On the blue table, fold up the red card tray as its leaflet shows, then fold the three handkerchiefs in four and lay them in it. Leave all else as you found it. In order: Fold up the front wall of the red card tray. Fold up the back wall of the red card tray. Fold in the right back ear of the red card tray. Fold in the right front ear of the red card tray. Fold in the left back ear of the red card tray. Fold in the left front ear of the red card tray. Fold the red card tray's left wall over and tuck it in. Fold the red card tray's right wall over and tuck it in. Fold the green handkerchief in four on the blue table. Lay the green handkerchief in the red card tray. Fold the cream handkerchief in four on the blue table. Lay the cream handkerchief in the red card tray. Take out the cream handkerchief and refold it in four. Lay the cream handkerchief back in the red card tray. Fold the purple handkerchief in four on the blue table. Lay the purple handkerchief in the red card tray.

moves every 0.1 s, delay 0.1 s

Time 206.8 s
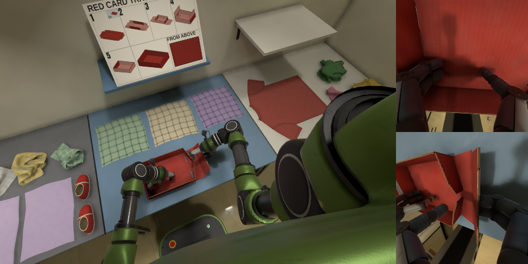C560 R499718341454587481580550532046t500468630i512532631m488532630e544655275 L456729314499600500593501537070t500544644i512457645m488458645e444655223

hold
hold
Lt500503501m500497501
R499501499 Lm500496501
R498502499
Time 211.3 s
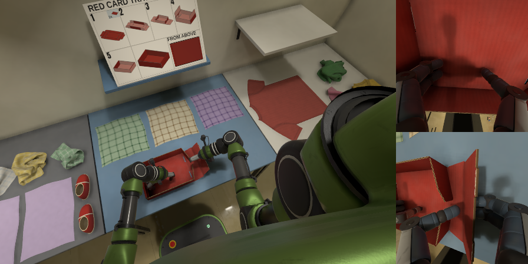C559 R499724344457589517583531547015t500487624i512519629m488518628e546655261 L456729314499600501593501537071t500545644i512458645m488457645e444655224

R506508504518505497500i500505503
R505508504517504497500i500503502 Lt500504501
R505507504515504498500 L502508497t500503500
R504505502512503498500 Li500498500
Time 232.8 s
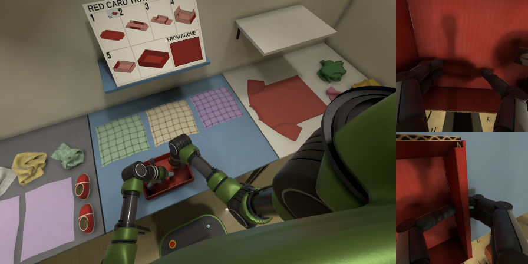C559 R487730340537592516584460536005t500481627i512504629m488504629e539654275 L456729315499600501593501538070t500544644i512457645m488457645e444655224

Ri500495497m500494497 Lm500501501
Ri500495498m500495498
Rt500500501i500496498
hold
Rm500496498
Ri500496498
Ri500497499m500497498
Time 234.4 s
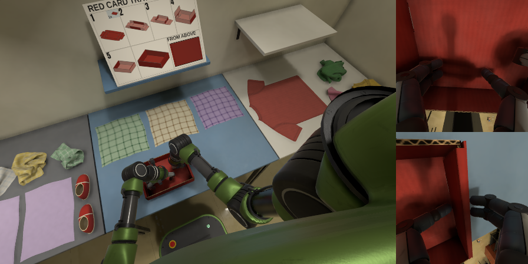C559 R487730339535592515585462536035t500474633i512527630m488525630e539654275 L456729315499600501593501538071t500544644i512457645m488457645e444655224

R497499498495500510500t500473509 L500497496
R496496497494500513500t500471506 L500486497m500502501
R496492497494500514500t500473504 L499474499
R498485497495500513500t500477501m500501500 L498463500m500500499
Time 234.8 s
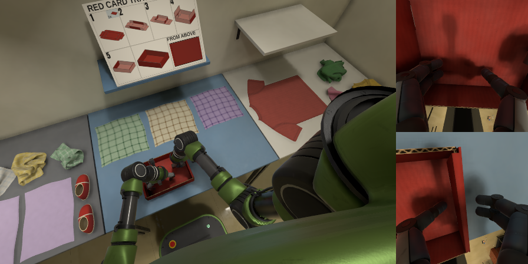C560 R486727338521597509590477538060t500453642i512531631m488530630e542655272 L456725313499600500593501537070t500545645i512457645m488458646e444655222

R499476498495500511500 L495460501
R499469500496500511500t500511496 L485466504500497500500t500499499
R501468503496501510500t500520493 L474474508499494500500m500499500
R502471509497504508500t500521490 L464482511499491500500
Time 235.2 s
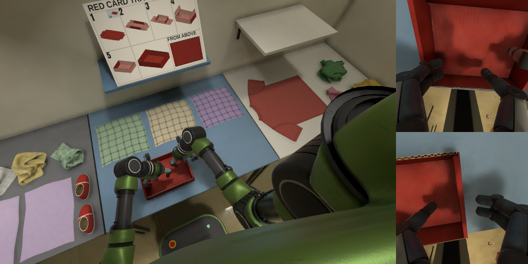C560 R485718338507600503592492539060t500454638i512531631m488531630e543655270 L451713315499600500592501540070t500544644i512457645m488458645e445655222

R503474515497506505500t500513492 L460486513499491500500
R503478518498507504500t500507494 L461489512500492500500
R503481518499507503500 L465490511500493500500
R502485514499505502500 L473492507500494500500
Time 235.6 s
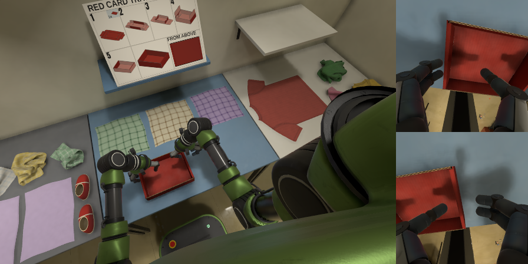C560 R486711343502600500595498533047t500467630i512531631m488531630e543655272 L439709319500600500588500548070t500544644i512457645m488457645e444655226

R502489510500504501500 L480494505500495500500
R502494505
hold
L499500499
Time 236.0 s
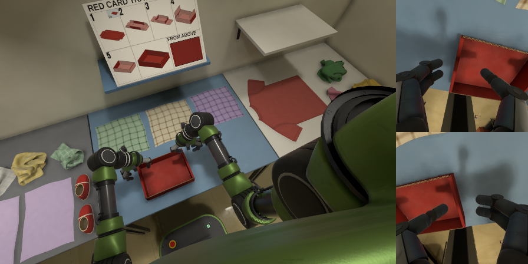C560 R487707347500600500596500528046t500468629i512531631m488531630e542655274 L433707321500600499585500553070t500544644i512457645m488457645e443655229

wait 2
Lt500502501i500498501m500498501
Lt500510503i500491502m500491502
Lt500519504i500485503m500480503
Lt500523501i500475501m500478501
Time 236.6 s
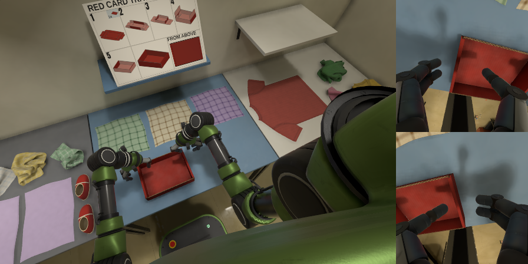C560 R487707347501600500596499528046t500468629i512531631m488531630e542654274 L433707321500600499585500553081t500550646i512452647m488452647e443655229

Lt500520499i500477499m500479499
Lt500514498m500487498
hold
hold
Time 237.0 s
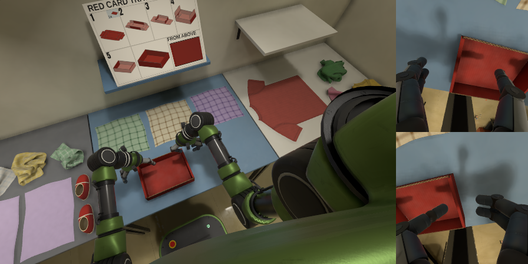C560 R487707347501600500596499528046t500468629i512531631m488531630e542654274 L433708321500600499585500553126t500575645i512426647m488427647e443655229

hold
Rt500498502i500502502m500502502
Rt500488511i500511510m500511510
Rt500473516i500527515m500526516
Rt500465514i500532514m500532514
Rt500471506i500527507m500527507
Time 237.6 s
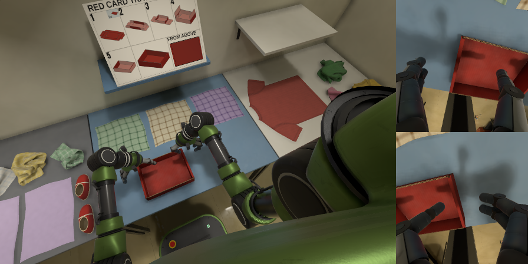C560 R487707347501600500596499528083t500449643i512549644m488549644e542654274 L433708321500600499585500553126t500576645i512426646m488427647e443655229

hold
Rt500493499i500509499m500509499
hold
hold
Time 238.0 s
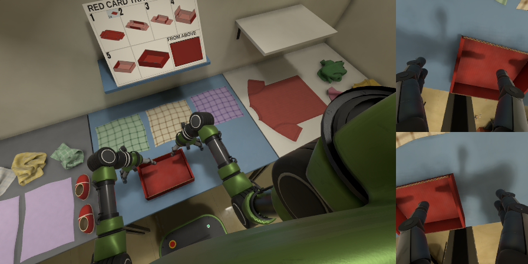C560 R487707347501600500596499528126t500426646i512572647m488572647e542654274 L433708321500600499585500553126t500576645i512426646m488427647e443655229

B500503500
Rm500501500 B501514500
B503529500
R496499498500500500500 L496500498 B504542500
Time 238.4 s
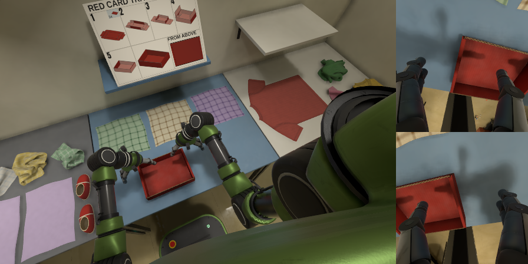C560 R485707346500600500596500528126t500425645i512573647m488574646e537654273 L431707320499600499585501553126t500576645i512426646m488427647e438655227

B504550500
B504555500
B505554500
B505548500
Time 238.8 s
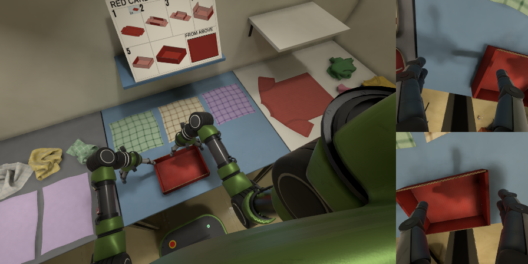C560 R486707347500600500596500528126t500425645i512573647m488574646e542654274 L432708321501600499585500553126t500576645i512426646m488427647e443655229

B503538500
B502526500
B501512500
hold
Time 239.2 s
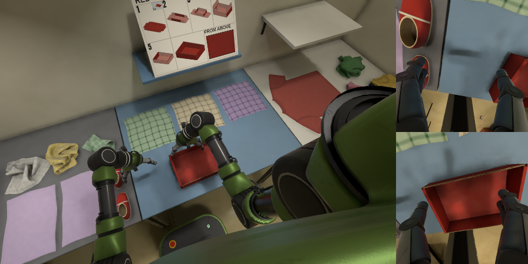C559 R488707347501600500596500528126t500425645i512573647m488574646e544655275 L434708321501600500585500553126t500576645i512426646m488426647e445655230

hold
hold
hold
hold
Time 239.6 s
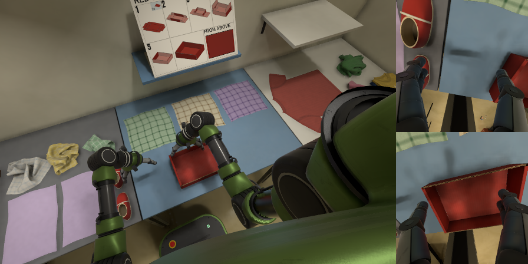C560 R486707347500600500596500528126t500425645i512573647m488574646e541654274 L432707321500600499585500553126t500576645i512426646m488426647e441655229

hold
L500499499
R501499499e500505501 Le500505501
Re499509501 Le500509501
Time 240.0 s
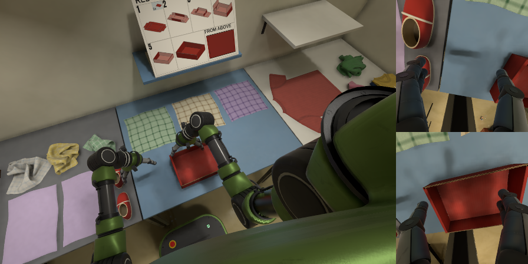C560 R487707347500600500596500528126t500425645i512573647m488574646e542655275 L433708321500600499585500553126t500576645i512426646m488426647e443655229

R501499499e499514502 L501499499e499514502
Re499517502 L500498499e499517502
R500498499e499520503 Le499520503
Re498522504 Le499522504
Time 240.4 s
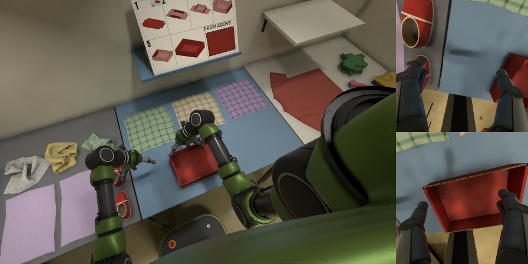C560 R487703347500600500596500528126t500425645i512573647m488574646e542655275 L433703321500600500585500553126t500576645i512426646m488426647e442655229

Re498524504 Le499524505
Re497525505 Le498525505
Re497525506 Le498525506
Re497524506 Le498524506
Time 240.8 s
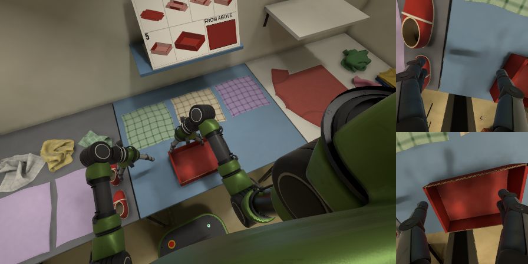C560 R487694347500600500596500528126t500425645i512573647m488574646e541654276 L433695321500600500585500553126t500576645i512426646m488426647e442654230

Re497522506 Le498522507
R500500499e497520506 L500500499e498520506
Re497517506 Le498517506
Re497514505 Le498514505
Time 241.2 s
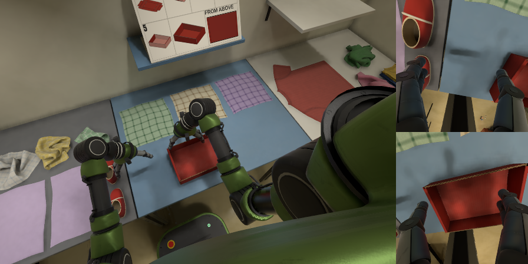C560 R487686347500600500596500528126t500425645i512573647m488574646e541654277 L433687321500600500585500553126t500576645i512426646m488426647e442654232

L500500499
R501501499
hold
hold
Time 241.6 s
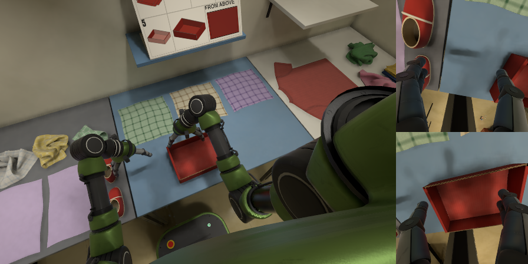C560 R487683347500600500596500528126t500425645i512573647m488574646e540654278 L433683321500600499585500553126t500576645i512426646m488426647e441654233

R500500499
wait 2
R500499500i500499500m500499500 L501500500t500499500i500501500m500501500
R499500502500502500500t500509500i500491500m500490500 L500500503500498500500t500490500i500510500m500509500
R497500505500504500500t500512500i500488500m500488500 L498500506500496500500t500488500i500512500m500512500
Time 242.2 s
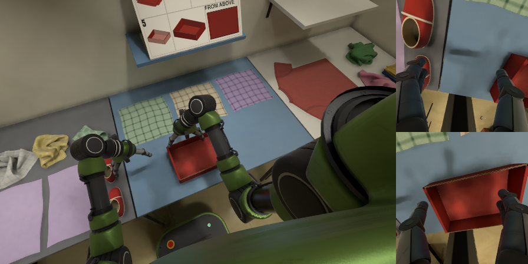C560 R487683347500600500596500528126t500425646i512573647m488573647e540654278 L433683321500600499585500553126t500575646i512427647m488427647e441654233

R494501510500506500500t500511500i500489500m500489500 L495501511500494500500t500489500i500511500m500511500
R491502514500509500500t500511500i500489500m500489500 L493502516500491500500t500489500i500511500m500511500
R489502519500511500500t500511500i500489500m500489500 L491503520500488500500t500489500i500511500m500511500
R487502521501513500500t500511500i500489500m500489500 L490502524501487500500t500489500i500511500m500511500
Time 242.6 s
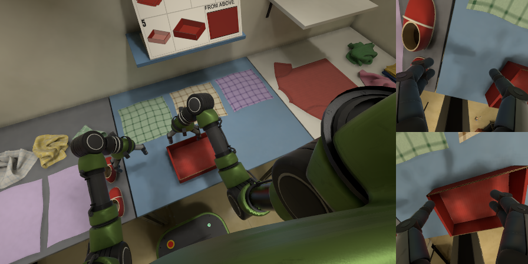C560 R484684352500600499598500518096t500442646i512556647m488556647e538653282 L430684326501600499579500562096t500558646i512445647m488444647e440654237

R487502523501514500500t500511500i500489500m500489500 L490502525501486500500t500489500i500511500m500511500
R486502523501515500500t500511500i500489500m500489500 L490502525501485500500t500489500i500511500m500511500
R486502523501515500500t500511500i500489500m500488500 L490502525500485501500t500489500i500512500m500511500
R486502523501515501500t500511500i500489500m500488500 L490502526500485501500t500489500i500512500m500511500
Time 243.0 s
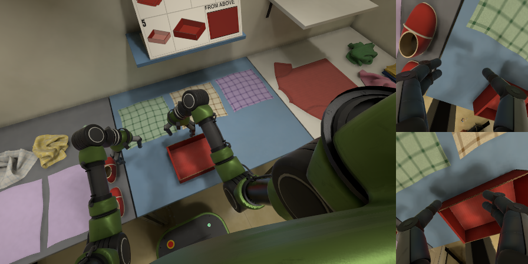C560 R479685360501600500600499501070t500456646i512543647m488543647e535652287 L427685335501600499567500574070t500544646i512458647m488457647e438652243

R486503523500514501500t500511500i500488500m500488500 L490502526501486501500t500489500i500512500m500512500
R486503524500514501500t500512500i500489500m500489500 L489502526501486500500t500488500i500511500m500511500
R486503523501514500500t500507499i500495499m500495499 L489503525501485500500t500493499i500505499m500505499
R486502523501515500500i500497500m500497500 L489502526501485500500i500503500m500503500
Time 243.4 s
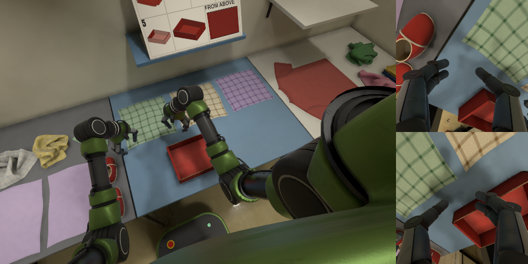C560 R474686368500600499599500483044t500469646i512531647m488530647e532650292 L423686345500600499553500585045t500531646i512470647m488469647e437650249

R486502523501515500500t500506498i500495499m500495499 L490502526501485501500t500494498i500505499m500505499
R486502523501515500500t500514497i500489498m500489498 L490502526501485501500t500486497i500511498m500511498
R486503523501515500500t500503500i500498500m500498500 L490503526501485501500t500497500i500502500m500502500
R486504523501514500500t500496502i500502501m500502501 L490504526501486500500t500504502i500497501m500498501
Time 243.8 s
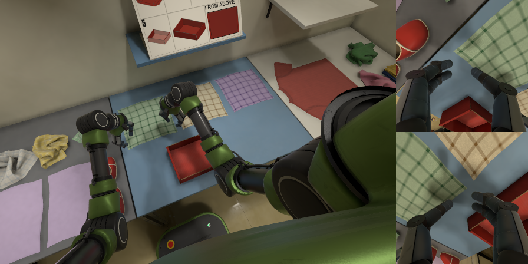C560 R469687376500600500595500468029t500477644i512524646m488524645e529649296 L419687353500600500538500592029t500523644i512477645m488476645e436649254

R486506524501513500500t500493502 L489506526501487500500t500507502i500495501
R486508524501512500500 L489508527500488500500
R486510525500512500500i500501500 L489511527500488500500
R485512525500512501500 L489512528501489500500
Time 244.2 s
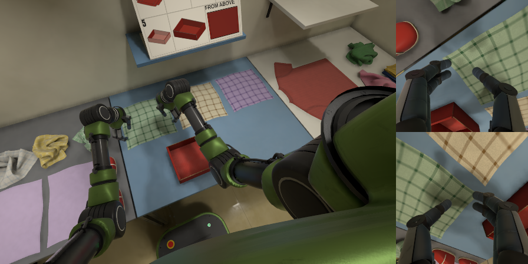C560 R464690386501600500587499451039t500471646i512528647m488527647e523645304 L415690364501600499521501598039t500529646i512472646m488472647e434644264

R485513525501511501500 L489513527501489501500
R485514525501511500500 L489513527501489501500
R485514524501511500500 L489514527500489501500
R486514524501511500500 L490514526501489500500
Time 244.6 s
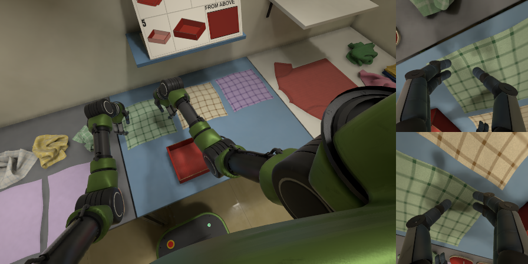C560 R459695394500600500581499441039t500471646i512528647m488527647e520641309 L412695373500600500510500600040t500529646i512472646m488472647e432640270

R488514520501509500500 L491514522501491500500
R491513516501507501500 L493514517501493500500
R495512509 L496512510
R498510504 L499510504
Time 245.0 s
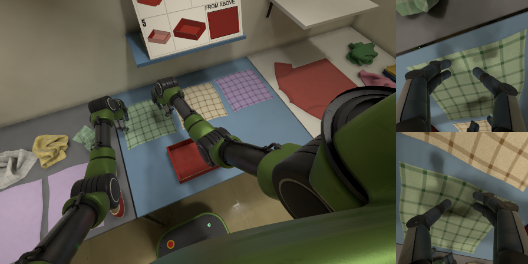C560 R455700401500600500574500433039t500471646i512528647m488527647e514634316 L408701381501600500499500600040t500529646i512472646m488472647e430633279

R500506500 L500506500500499501500
R500502499
hold
hold
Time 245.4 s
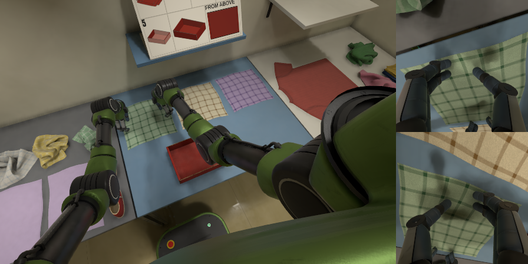C560 R454702402500600500574500432039t500471646i512528647m488527647e514634317 L408703381500600500498500600040t500529646i512472646m488472647e430633280

hold
hold
R501499499
R502498499 L501498499
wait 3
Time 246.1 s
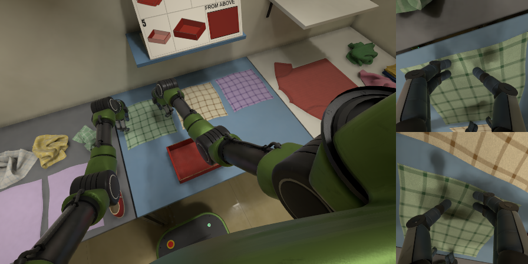C560 R455702402500600500574501432039t500471646i512528647m488527647e514634317 L408702381500600500498500600040t500529646i512472646m488472647e430633280

R500500499
R500503498 L501503499501500500500
R500507498500501499500 L501507499
R500510498 L501510498
R500511499 L500509498
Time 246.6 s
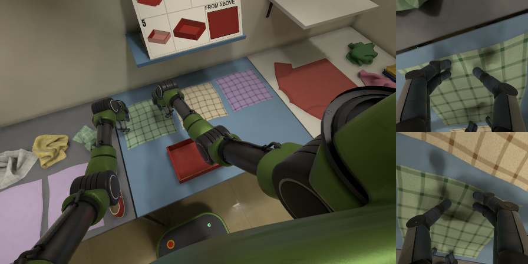C560 R455704401500600500573500432039t500471646i512528647m488527647e513634317 L408704381500600500498500600040t500529646i512472646m488472647e430633280

R500509499 L500508499
R501507498 L500507498
R501506499t500499500 L500506499
R500505499m500501500 L500505499
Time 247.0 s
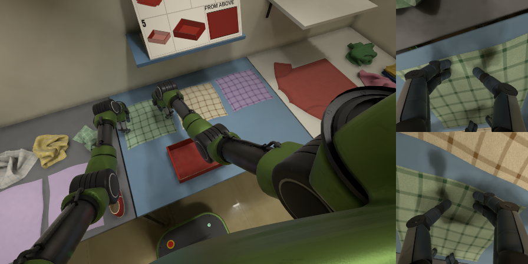C559 R454705403501600500573500432039t500471645i512528646m488527646e512633319 L408705382500600501498499600040t500529645i512472646m488472646e429632283

R500504499 L500504499
Lt500501500i500500501
Rm500501501
Li500500501
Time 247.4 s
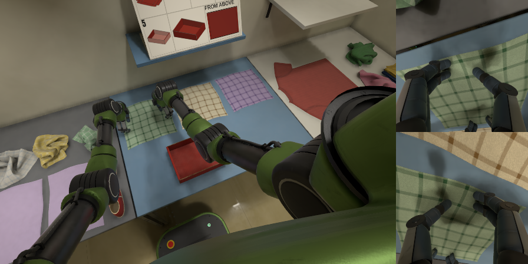C560 R454705402501600500573500432039t500472645i512528646m488528646e512633319 L408705382500600500498500600040t500529645i512472646m488472646e429632282

hold
Rt500503501i500496501m500497501 Lt500497500i500504500m500504500
Rt500504500m500496500 Lt500496500i500505500m500505500
Rt500505500i500495500m500495500 L500503498t500495500
R501503498t500506500i500494500m500495500 Lt500496500i500504500m500505500
Rt500505500m500495500 Lt500496500i500504500m500504500
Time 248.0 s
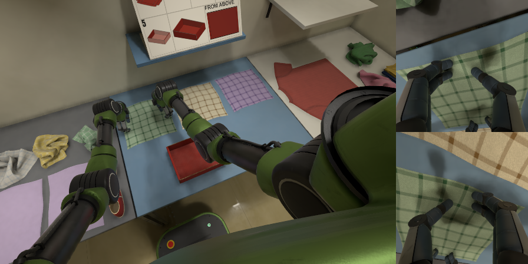C560 R454705402501600500573500432033t500475646i512525647m488525646e512633319 L408705382500600500498500600032t500525645i512476646m488476646e429632282

Rt500505500i500495500m500495500 Lt500496500i500504500m500504500
Rt500506500i500495500m500495500 L501502498t500496500i500504500m500504500
Ri500495500m500495500 Lt500496500i500504500m500504500
Rt500506500i500495500m500495500 Lt500496500m500504500
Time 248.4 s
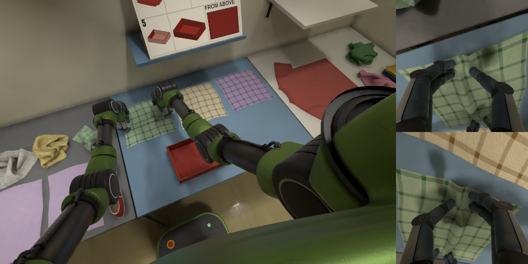C560 R454705402500600501573500432021t500481646i512518646m488518646e513633318 L408705382500600501498499600023t500521645i512480646m488481646e430632281

R502504498t500506500i500495500m500495500 L500503498t500496500i500504500m500504500
Rt500506499i500495500m500495500 Lt500496500m500504500
Rt500507499i500495500m500495500 Lt500496500i500504500m500504500
Ri500495500m500495500 L500504497t500496500m500504500
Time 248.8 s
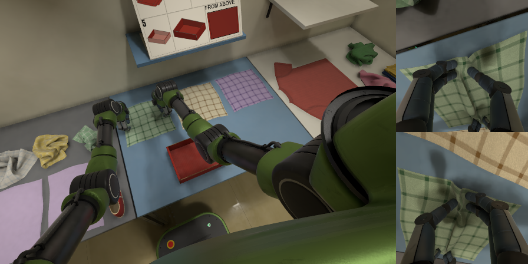C560 R454705402500600501573501432012t500484646i512514646m488514647e513633318 L408705382500600501498499600017t500518645i512484646m488485646e430632281

Rt500506500i500495500m500495500 Lt500495500i500504500m500504500
Rt500505500i500495500m500495500 Lt500501500m500504500
Rt500506500i500495500m500495500 Li500504501m500504501
Rt500507499i500495500m500495500 Li500504500m500504500
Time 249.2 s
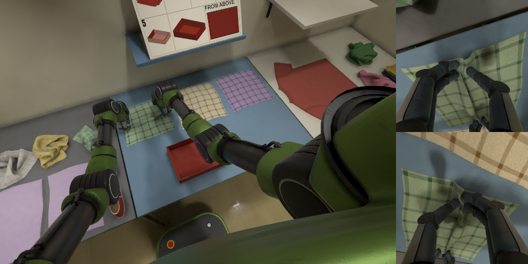C560 R454705402500600501573501432002t500488646i512507647m488507647e513633318 L408705382500600501498499600011t500517645i512488646m488490646e430632281

Rt500507499i500495500m500495500 L500503497499500500500i500504500m500504500
Rt500507499i500495500m500495500 Li500504500m500504500
Rt500503499i500499499m500498499 Lm500504500
Rt500513494i500491496m500490496 Li500504500m500504500
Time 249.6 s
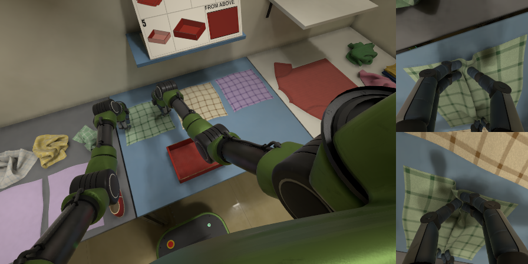C560 R454705402500600501573501432000t500491647i512505648m488505648e513633318 L408705382500600501498499600008t500518645i512492646m488494646e430632282

Rt500523487i500483491m500483491 Li500504500m500504500
Rt500528483i500478488m500478488 Lm500504500
L500503498i500504500
Li500503501
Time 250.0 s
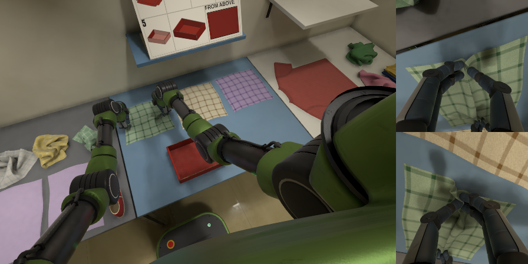C560 R454705402500600501573501432000t500493645i512503646m488503646e513633318 L408705382500600501498499600004t500518645i512497646m488499646e430632281

Li500503501m500501501
Lt500491497i500505498m500506498
L500504498t500481492i500511493m500513493
L500503498t500474487i500517490m500518489
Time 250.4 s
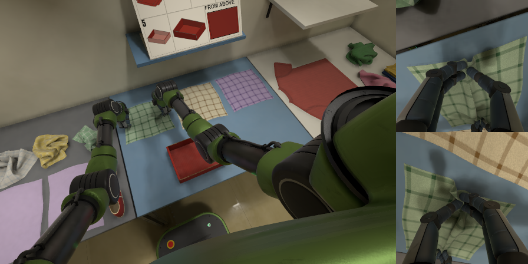C560 R454705402500600501573500432000t500493645i512503646m488503646e513633318 L408705382500600501498499600000t500515644i512501645m488502646e430632282

hold
Li500515491
L500503498t500479489
hold
R502503498
hold
R502504498
L499504498
hold
L499503498
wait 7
R503500496 L500500496
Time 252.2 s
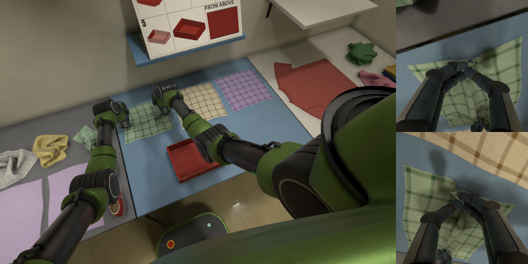C560 R454705402500600501573500432000t500493645i512503646m488503646e513633318 L408706382500600501498499600000t500513643i512501644m488503645e429632282

R504497495 L501496493
R505490492499500500500 L502490490499500500500
R506483490 L503484487
R508478486 L505477484
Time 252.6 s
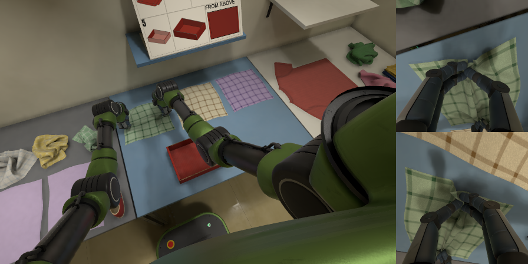C560 R455703400500600500573500432000t500493645i512503646m488503646e514635316 L409704379500600500498500600000t500512643i512501644m488503645e431634279

R510476483 L507476480
R511476480499499499500 L508475479
R511477479 L508476478
R510477479 L508477478
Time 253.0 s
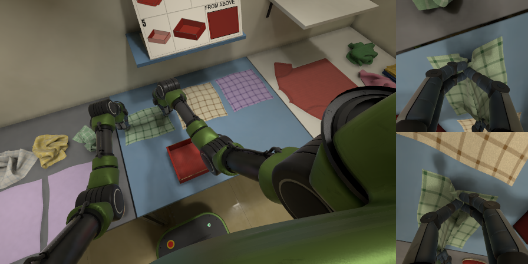C560 R458694394500600499574500432000t500493645i512503646m488503646e518640309 L412695373500600501498499600000t500512643i512501644m488503645e433640270

R510478479 L509478477
R511477479 L509477477
R511477478 L509477477499500500500
R511478478 L509477477
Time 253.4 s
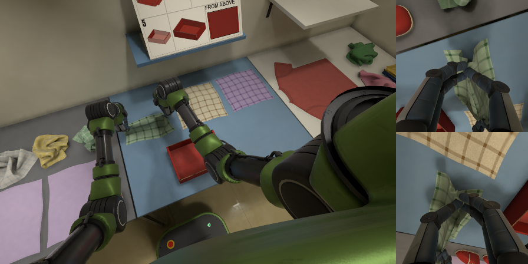C560 R461687386500600499574499433000t500493645i512503646m488503646e522644303 L415687365500600501498499600000t500512643i512501644m488503645e435644264

R511478478 L509477477
R512479477 L509478476
R512481476 L509481475
R513484475 L510483473
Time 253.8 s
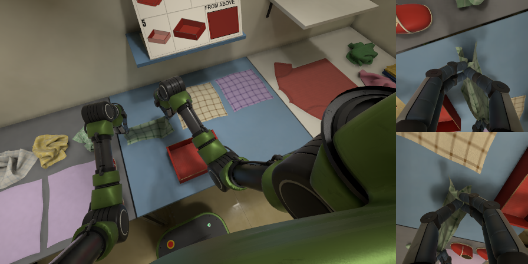C560 R464680380500600499574499433000t500493645i512503646m488503646e524646299 L418681358500600500498500600000t500512643i512501644m488503645e436646260

R513486474 L511486473
R513488475 L511488474
R511490477 L510490476
R509493482 L507492481
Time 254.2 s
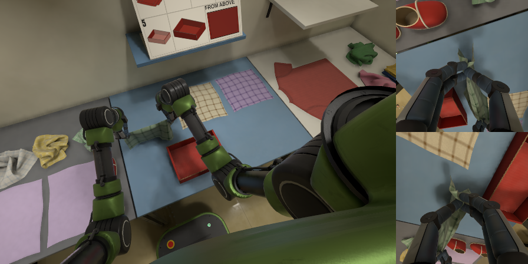C560 R469675370500600499574499433000t500493645i512503646m488503646e528650292 L423676349500600500498500600000t500512643i512501644m488503645e439650252

R507494487 L505494486
hold
hold
L499499498
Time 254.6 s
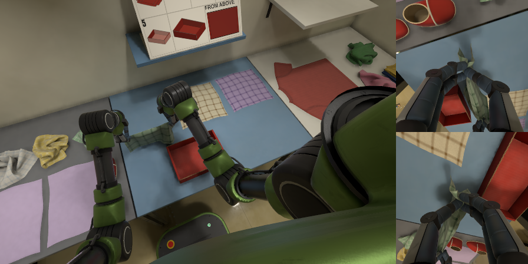C560 R470674367500600499574499433000t500493645i512503646m488503646e529650291 L424674346500600500498500600000t500512643i512501644m488503645e439651249

hold
hold
hold
hold
